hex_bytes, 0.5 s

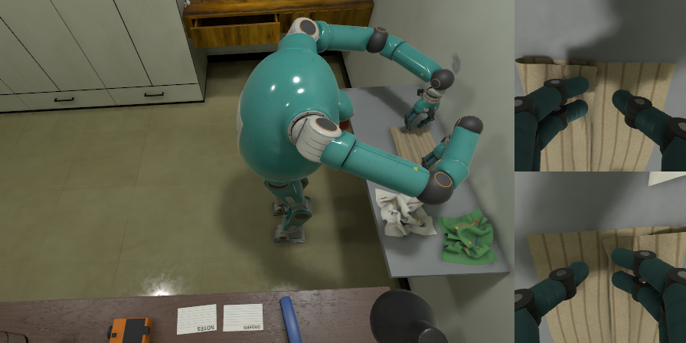R 625 959 595, -1 100 0, -100 -1 -2, 19, tips 0 -19 145, 12 18 147, -12 18 146. L 618 959 808, 0 100 -2, 100 0 3, 21, tips 0 19 146, 12 -18 147, -12 -18 146. Base. Camera 1840, -4 85 53, 100 5 0

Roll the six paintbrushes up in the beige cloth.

8A08FA696800800800D718008008008008008008008008007E46EE6C48008008005BE80097F80680066F80280067E80B800800800
